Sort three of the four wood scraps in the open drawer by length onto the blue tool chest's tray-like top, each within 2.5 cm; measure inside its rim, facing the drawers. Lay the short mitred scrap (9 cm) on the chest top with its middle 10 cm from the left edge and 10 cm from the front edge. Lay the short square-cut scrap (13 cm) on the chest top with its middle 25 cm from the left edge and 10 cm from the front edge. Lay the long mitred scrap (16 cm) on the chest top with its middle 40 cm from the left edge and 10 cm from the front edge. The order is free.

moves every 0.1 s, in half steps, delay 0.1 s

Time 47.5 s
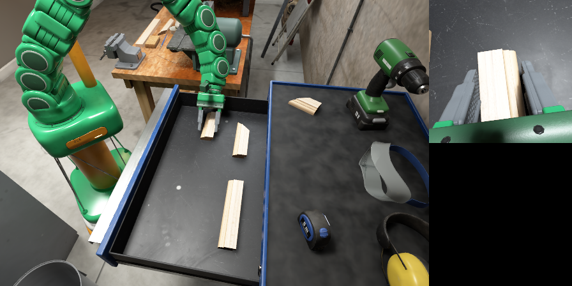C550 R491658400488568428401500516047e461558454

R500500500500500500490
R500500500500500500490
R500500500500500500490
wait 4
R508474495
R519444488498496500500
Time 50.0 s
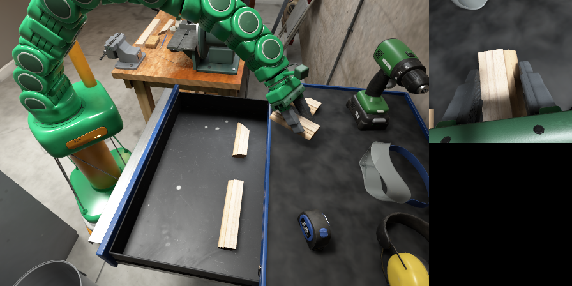C550 R562618365555567450433500426046e465545408

R526524485
R509508493
hold
R500500500
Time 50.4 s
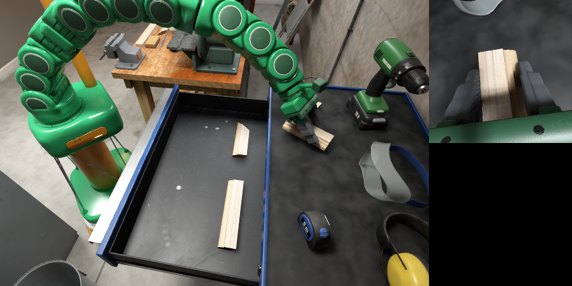C550 R569622361556568453435500424046e471553405

hold
R502510500
R504520498
R504524498
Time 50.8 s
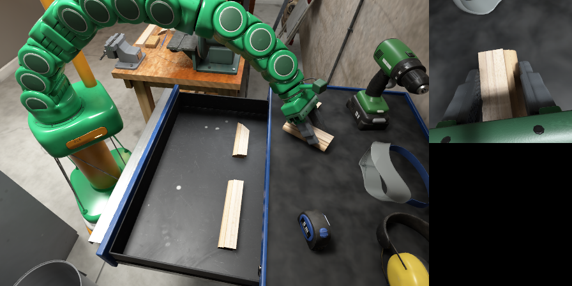C550 R570624361556568453435500424046e471553405

R502520498500500500522
R502512500
hold
R500502500
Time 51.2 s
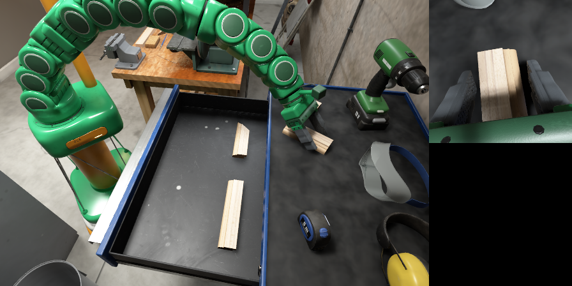C550 R571627360556568453435500424068e472556405

hold
hold
R485480512498502500500
R468462524498506498500
R451452534495516492500
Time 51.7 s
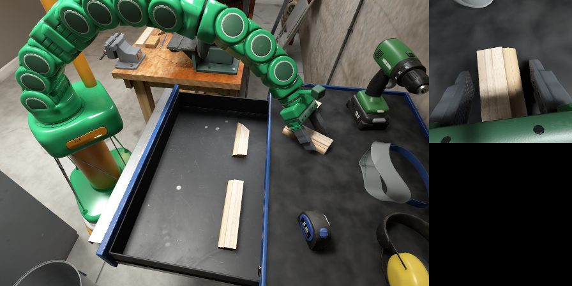C550 R569626361555568452435500424068e471554406

R436452541489526489500e467450578
R422462541487536491500e471466602
R409466548487546491500e476476625
R389476553489558493500e484480647
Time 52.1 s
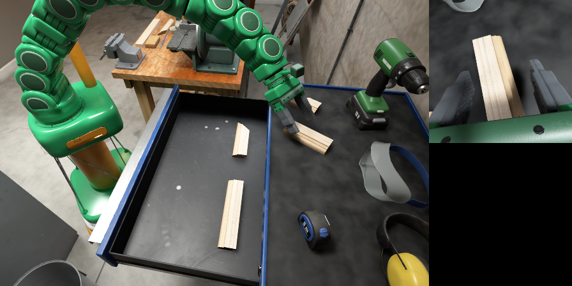C550 R558617368551562440424500435068e464546415

R372488561491566495500e492482660
R360506566494572497500e505488667
R361526570496574498500e518498663
R388554563502568500500e542512638
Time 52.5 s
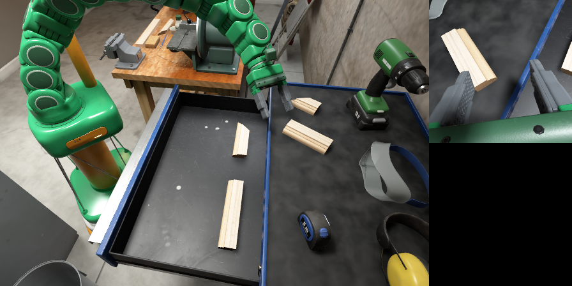C550 R539615377528558424406500465068e460547428

R433576548508556501500e563524600
R465592532514544500500e571536560
R485598524518534500500e561544527
R494584515516522500500e543540509
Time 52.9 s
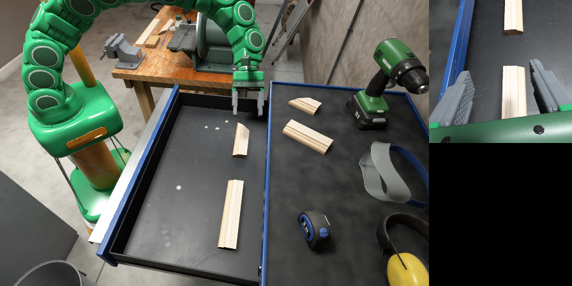C550 R523630389495562422400501506068e468554442

R493564509e525528505
R494538505504504500500e513512507
Re507502505
R500502502e503496506
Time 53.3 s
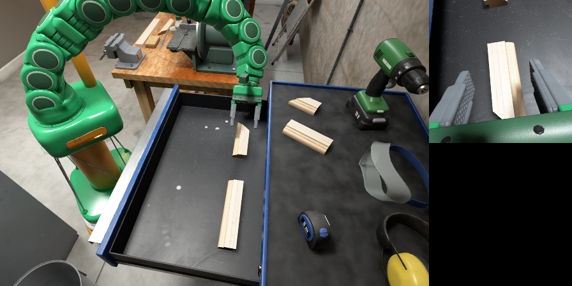C550 R521644391488567427401500516068e474561442

Re503496506
hold
hold
R497518488
R496538478502498500500
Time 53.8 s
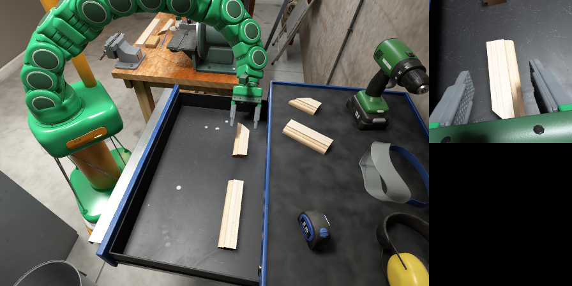C550 R521645391488568428401500516068e474561442

R496548478
R496546486
R497538492500500500500
R500526496
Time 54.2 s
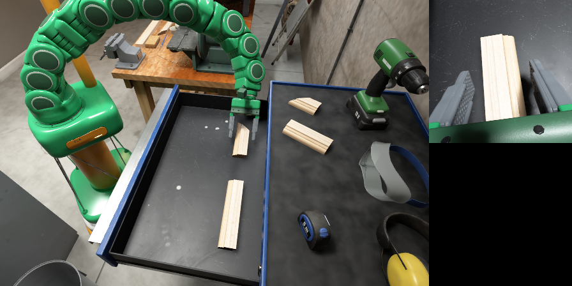C550 R520655387488568428401500516068e476567439

R500512498
R500502500
hold
R500498500500500500460
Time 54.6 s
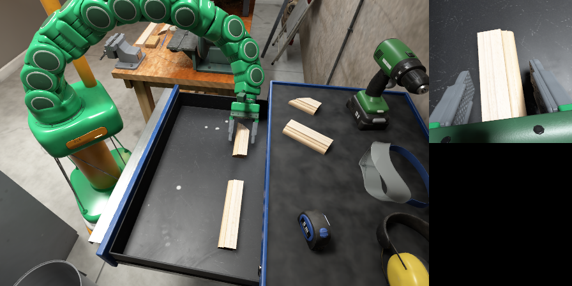C550 R520658387488568428401500516068e477569439

R500500500500500500460
R500500500500500500460
R500500500500500500460
R500500500500500500490
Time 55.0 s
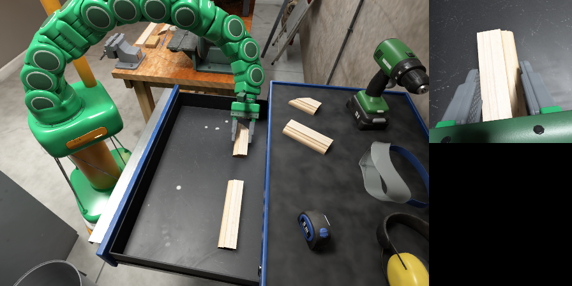C550 R520658387488568428401499516046e477569439

R500500500500500500490
R500500500500500500490
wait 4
R500474498
R499448494
R498420482494500501500
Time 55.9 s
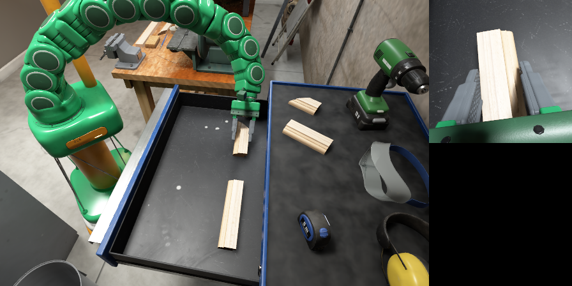C550 R520654386488568428401500516046e476568439

R497402470488500501500
R501394458482498502500
R510394449482494504500
R525406437486482502500
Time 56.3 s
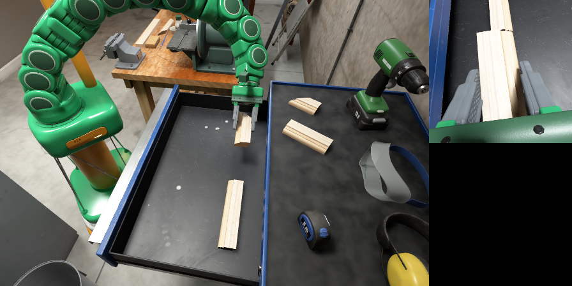C550 R520633379489561422401500514046e472557437

R538422427492468501500
R548442424498458500500
R556460425500450500500e461460424
R562474427502446500500e462470416
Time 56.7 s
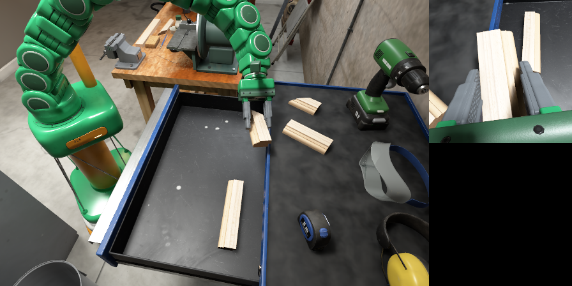C550 R529618363508558419400499490046e467547429

R564486428502446498500
R566496428504446500500
R565506430508446501500
R555512437510452503500
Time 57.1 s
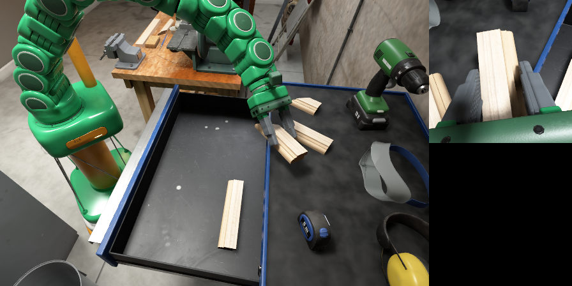C550 R543614347537559428411499454046e461543411

R548514446511458505500
R545516449511464507500
R542520447509470505500
R538524447506478503500
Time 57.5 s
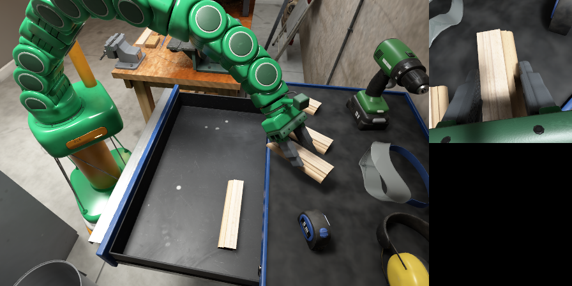C550 R554617335552566446428499430046e459546391

R531524454504486504500
R524524465502492502500
R514522480
hold
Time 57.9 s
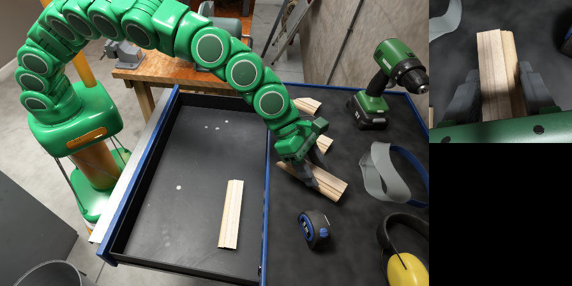C550 R560622327555569453435500424046e463554383

hold
hold
R502512498
R506522495
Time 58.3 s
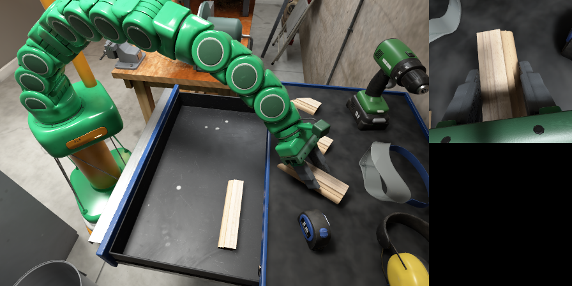C550 R560622326556569453435500424046e464555382

R504522496
R502518500500500500526
hold
R500504500
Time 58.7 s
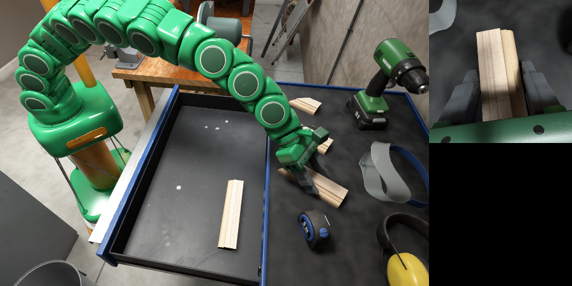C550 R561627326556569453435500424059e465558382

hold
hold
hold
R493476507498500498500
R482452516
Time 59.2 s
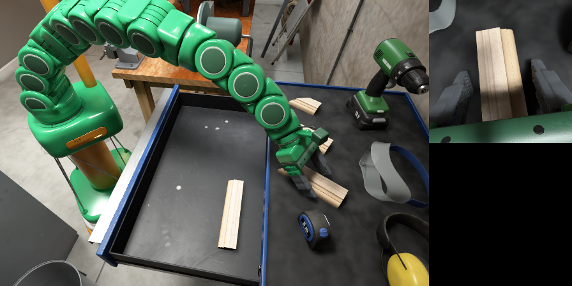C550 R561627326556569453435500424072e465558382

R471434529498500496500
R462424536495500494500
R455426543495500492500
R449432544495500494500
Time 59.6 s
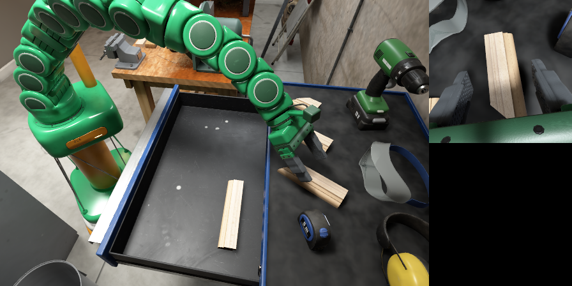C550 R555614331558565451435500424072e457546384

R454448539498498496500
R465460530
R478482521500500500500
hold
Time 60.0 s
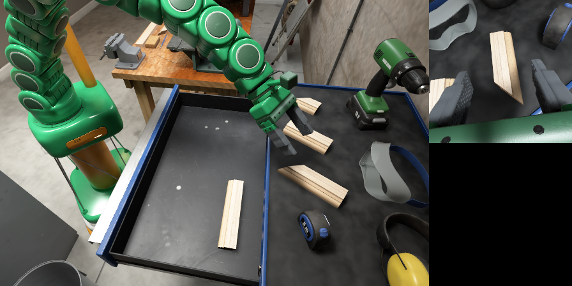C550 R546603339560562449435500424072e447533389

R498498500
hold
hold
hold
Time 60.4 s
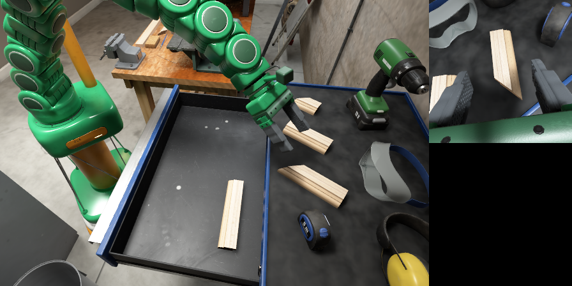C550 R544602340560561449435500424072e446532390

hold
hold
hold
hold
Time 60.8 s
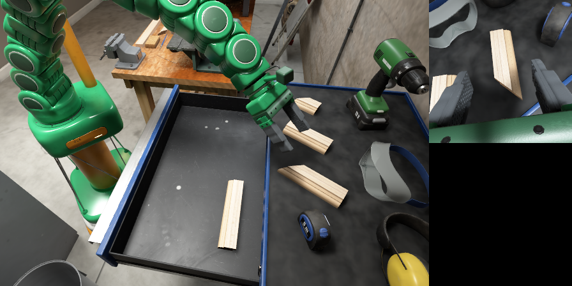C550 R544602340560562449435500424072e446532390

hold
hold
hold
hold
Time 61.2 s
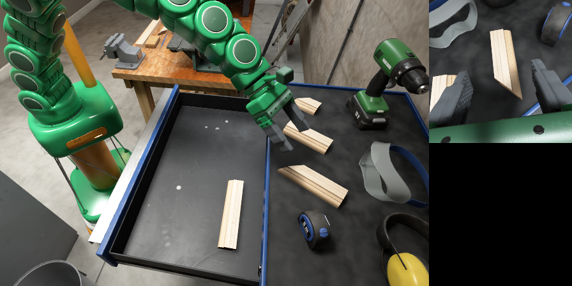C550 R544602340560562449435500424072e446532390

done
